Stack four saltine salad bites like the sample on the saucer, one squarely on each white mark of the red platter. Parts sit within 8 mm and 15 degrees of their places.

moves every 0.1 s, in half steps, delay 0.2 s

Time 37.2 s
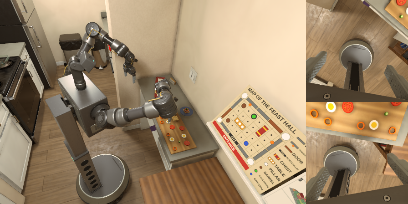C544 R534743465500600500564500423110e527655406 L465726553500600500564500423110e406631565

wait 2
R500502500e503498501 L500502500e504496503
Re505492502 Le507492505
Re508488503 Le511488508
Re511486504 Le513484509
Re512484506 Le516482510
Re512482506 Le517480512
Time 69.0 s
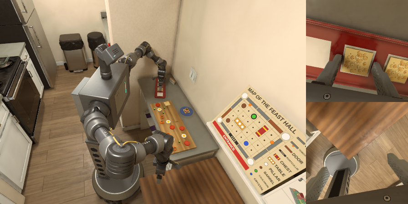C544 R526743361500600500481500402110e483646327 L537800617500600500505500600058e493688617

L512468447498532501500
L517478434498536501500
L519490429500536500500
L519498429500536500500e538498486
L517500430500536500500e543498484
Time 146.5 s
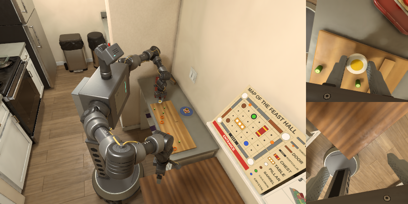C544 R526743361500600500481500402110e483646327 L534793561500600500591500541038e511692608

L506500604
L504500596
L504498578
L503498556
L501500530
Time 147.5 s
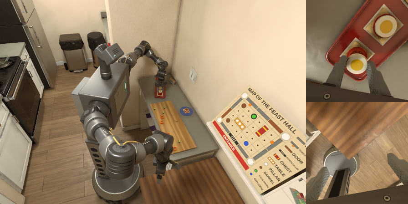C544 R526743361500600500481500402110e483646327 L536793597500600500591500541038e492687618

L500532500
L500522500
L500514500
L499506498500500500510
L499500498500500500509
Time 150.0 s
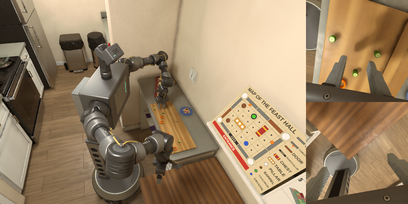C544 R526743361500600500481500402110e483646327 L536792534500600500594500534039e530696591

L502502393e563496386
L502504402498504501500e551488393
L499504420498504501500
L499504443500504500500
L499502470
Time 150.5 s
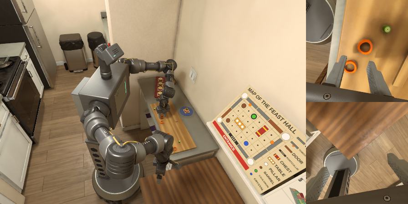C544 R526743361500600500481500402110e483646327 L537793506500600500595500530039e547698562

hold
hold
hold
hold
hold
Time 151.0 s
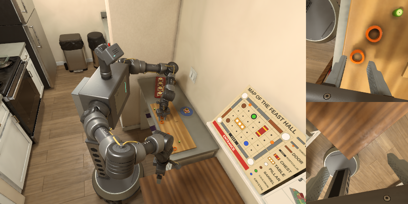C544 R526743361500600500481500402110e483646327 L537793500500600500596500529039e549699553

L500518500
L500536500
L500538500
L501528502
L501518502
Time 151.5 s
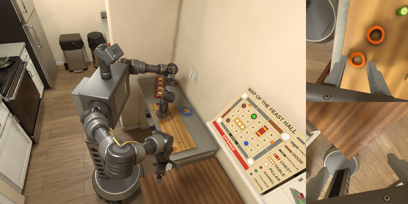C544 R526743361500600500481500402110e483646327 L537798500500600500596500529039e549702553

hold
L499502498
hold
L500500500500500500494
hold
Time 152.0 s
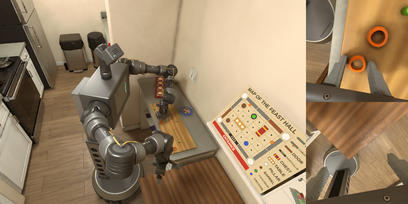C544 R526743361500600500481500402110e483646327 L537801500500600500596500529039e548705553

hold
hold
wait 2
L500500500500500500497
hold
hold
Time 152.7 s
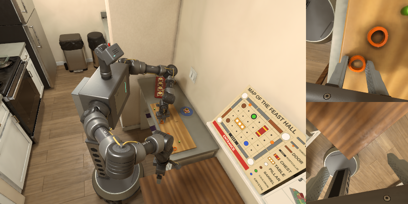C544 R526743361500600500481500402110e483646327 L537801500500600500596500529033e548705553

hold
L500490500
L500472500
L499460516
L498460543
L498468574
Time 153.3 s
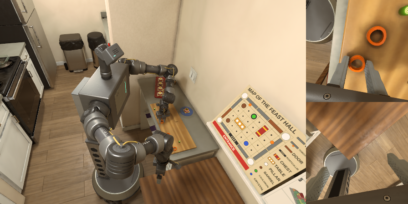C544 R526743361500600500481500402110e483646327 L537800500500600500596500528031e548703553

L497476599
L497486614
L498494616e439478614
L498500616e431476611
L497500614
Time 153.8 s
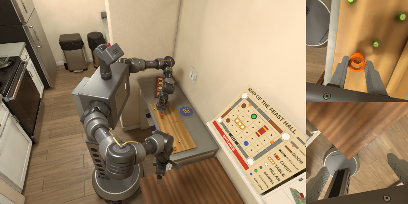C544 R526743361500600500481500402110e483646327 L537791520500600500596500529031e541696575

L498500616
L498500616
L496500617
L498500616
L498500616
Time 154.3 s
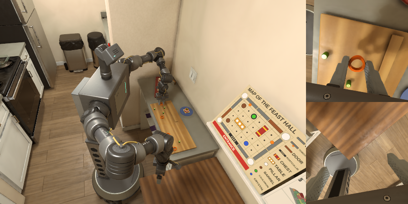C544 R526743361500600500481500402110e483646327 L536791547500600500596500528031e520691601

L500500615
L497500610
L498500603
L499500589
L499500572
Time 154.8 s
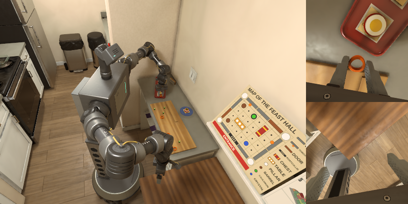C544 R526743361500600500481500402110e483646327 L536791581500600500596500529031e499687615

L499498545
L500498518
hold
hold
hold
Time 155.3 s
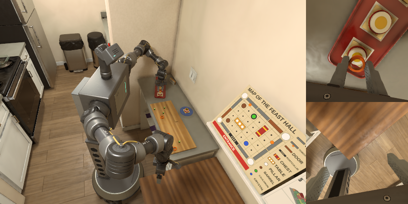C544 R526743361500600500481500402110e483646327 L535791597500600500596500528031e491686618

L500516500
L501530502
L501532502
L500524500
L499514498
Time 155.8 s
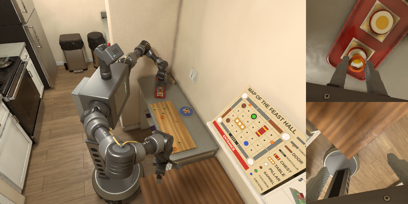C544 R526743361500600500481500402110e483646327 L536794597500600500596500529031e492687618

L499506498500500500508
hold
hold
hold
hold
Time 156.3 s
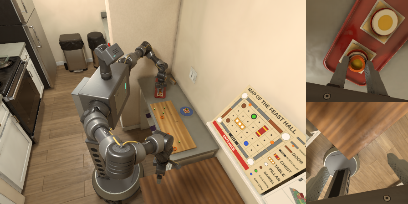C544 R526743361500600500481500402110e483646327 L536797596500600500596500528036e494688617

hold
hold
L498486501
L500472496
L500468473
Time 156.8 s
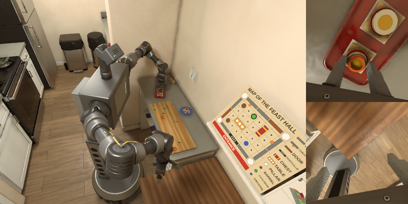C544 R526743361500600500481500402110e483646327 L536798596500600500596500528039e494688617

L500474445
L503480414e538496486
L503486396e555502476
L505492386e568508467
L502498388e576510459
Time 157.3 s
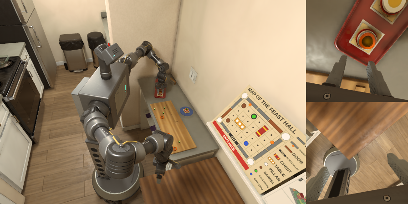C544 R525742361500600500481500402110e483646327 L536791586500600500596500529039e496687616

L504500387
L502500388
L502500388
L502500388
L503502386e585514415
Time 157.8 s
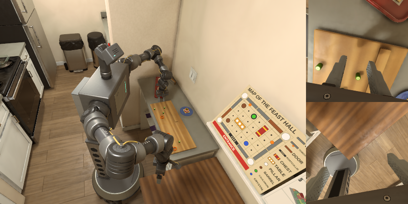C544 R526743361500600500481500402110e483646327 L537790554500600500596500528039e516690604

L504504387e583512405
L504506394
L502510403
L500512422
L499512443
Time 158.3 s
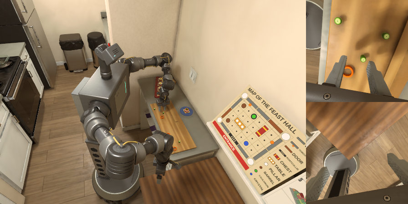C544 R526743361500600500481500402110e483646327 L538791525500600500596500528039e537694581

L500508471
hold
hold
hold
hold
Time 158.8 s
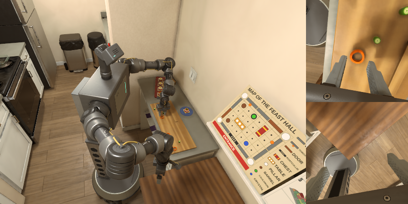C544 R526743361500600500481500402110e483646327 L538793515500600500596500529039e544698569

hold
L500518500
L500536500
L498538501
L500528500
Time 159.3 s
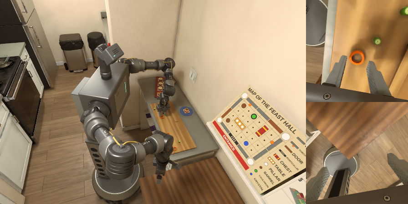C544 R526743361500600500481500402110e483646327 L538796515500600500596500528039e544699569

L500516500
L499508498
hold
hold
L501500502500500500494
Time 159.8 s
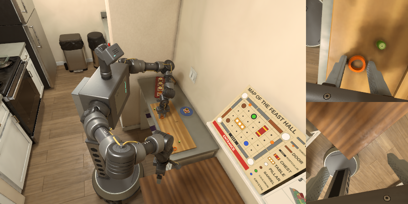C544 R526743361500600500481500402110e483646327 L538801515500600500596500529039e543703568

hold
hold
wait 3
L500500500500500500497
L500500500500500500496
hold
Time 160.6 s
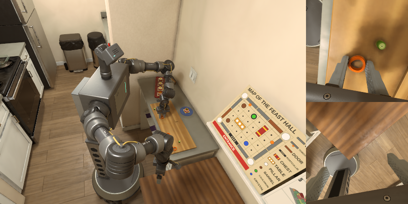C544 R526743361500600500481500402110e483646327 L538801515500600500596500528033e543703568

hold
L498486501
L498460501500500500496
L500450513500500500509
L499460538500500500500
L498474570500500500497e469468568
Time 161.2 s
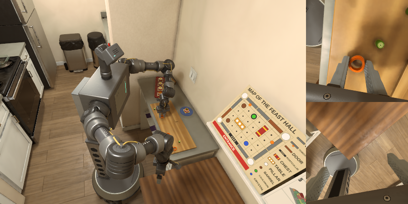C544 R526743361500600500481500402110e483646327 L538797515500600500596500528030e543701569

L499486594500500500509e450472590
L498494607498500501509e434476598
L498498612
L499498609
L497500610
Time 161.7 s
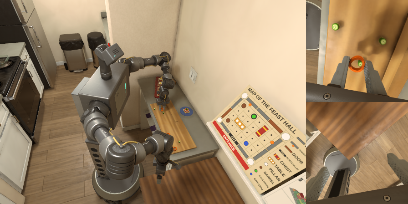C544 R526743361500600500481500402110e483646327 L538791533500600500596500528029e533693587

L498500607
L498500607
L499500609502498499500
L499500609
L499500609
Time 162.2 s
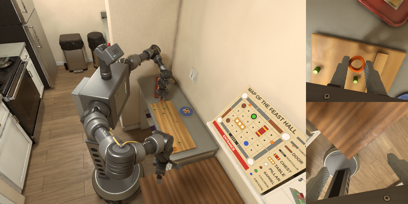C544 R526743361500600500481500402110e482646327 L537791562500600499596500528030e512689608

L498498607
L497498610
L497500610
L497502606
L500500598
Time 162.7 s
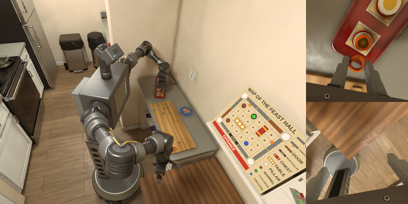C544 R526743361500600500481500402110e483646327 L537791588500600500596500529030e494686617

L500498584
L500500564
L498500541
L498500519
hold
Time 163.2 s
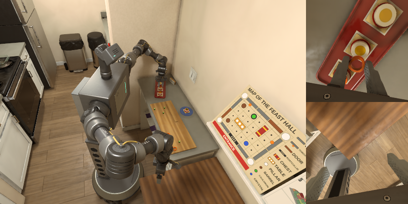C544 R526743361500600500481500402110e483646327 L537791615500600500596500529030e487685619

hold
hold
hold
L502514499
L502530499
L500532500500502500500
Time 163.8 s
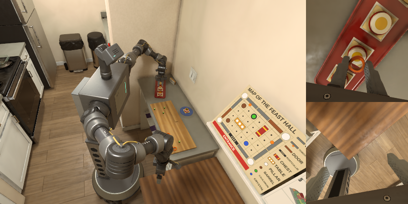C544 R526743361500600500481500402110e483646327 L537791617500600500596500529030e487685620

L500524500
L500514500
L498506501500500500510
hold
hold
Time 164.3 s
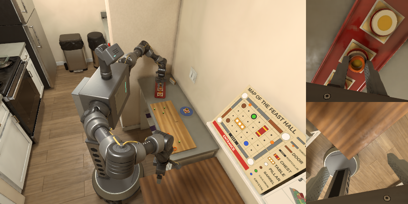C544 R526743361500600500481500402110e483646327 L537797617500600500596500528030e490687618

hold
hold
hold
hold
L500484500
L500472496
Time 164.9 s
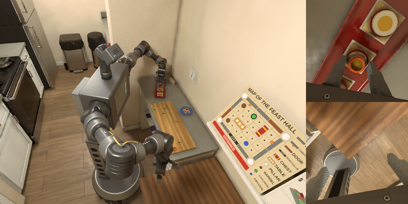C544 R526743361500600500481500402110e483646327 L537798617500600500596500528040e490687618

L502468472
L504474445
L507480417
L509486398e531498492
L510492391e544498485
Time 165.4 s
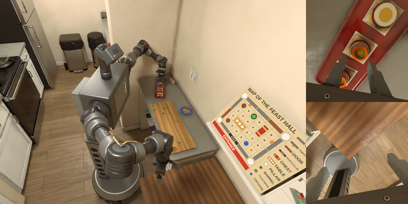C544 R526743361500600500481500402110e483646327 L537792613500600500596500528040e488686619

L511496388
L509500389
L508500387
L509500389
L510500391
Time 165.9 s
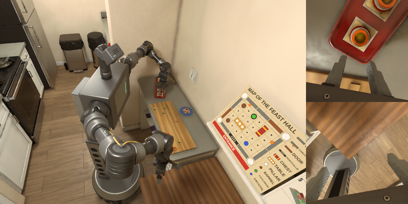C544 R526743361500600500481500402110e483646327 L540790584500600500596500528040e500686615

L510500391
L509500389e581508439
L509500389
L509500389
L507500390
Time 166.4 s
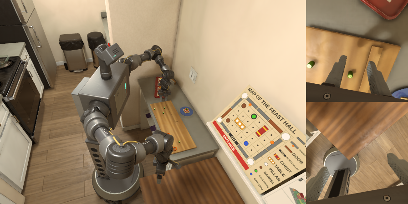C544 R526743361500600500481500402110e483646327 L542790558500600500596500528040e519690602

L509500389
L509500389
L508500392
L508498392e553508399
L510498391e548504393
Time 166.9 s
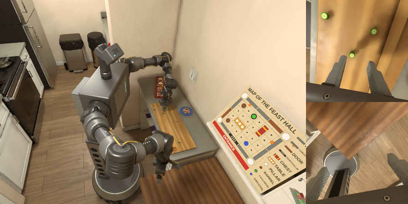C544 R526743361500600500481500402110e483646327 L544790526500600500596500528040e539694579

L509498389e541504391
L509500389
L510502391
L509504394e521490386
L507508399e514486391
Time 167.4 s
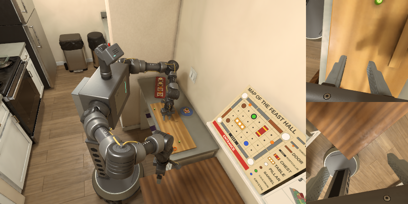C544 R526743361500600500481500402110e483646327 L547790497500600500596500528040e550696551

L508508405
L506512424
L504512445
L502508472
hold
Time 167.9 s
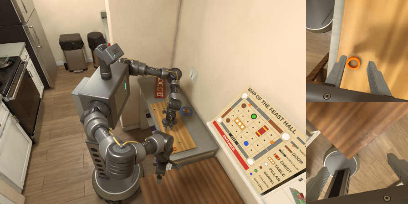C544 R526743361500600500481500402110e483646327 L549792471500600500596500528040e553696525

hold
hold
L500518500
L500534500
L500538500
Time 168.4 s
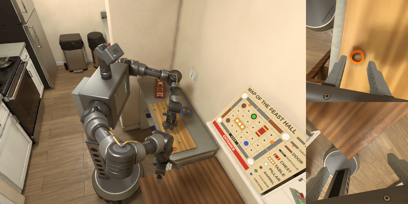C544 R526743361500600500481500402110e483646327 L549793468500600500596500528040e553697522

L501528502
L499518503
L500508500
hold
L500500500
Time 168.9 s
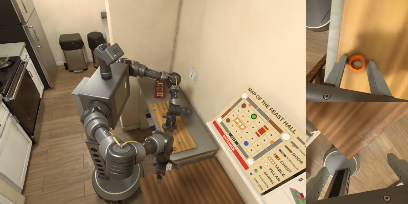C544 R526743361500600500481500402110e483646327 L549801468500600500596500528040e552702521

L500500500500498500493
hold
L500500500500500500500
hold
hold
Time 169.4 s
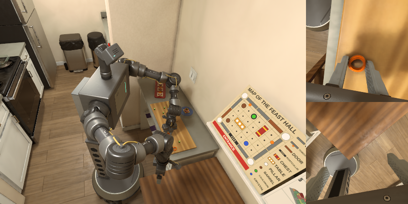C544 R526743361500600500481500402110e483646327 L549801468500600500596500529033e552702521

hold
L498500501500500500497
L499500503500500500496
L501500502
hold
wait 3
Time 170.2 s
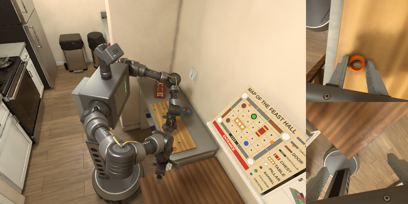C544 R526743361500600500481500402110e483646327 L549801468500600500596500529033e552702521

hold
L498490501
L498472501
L499460516
L498458541
L495466573500498500500
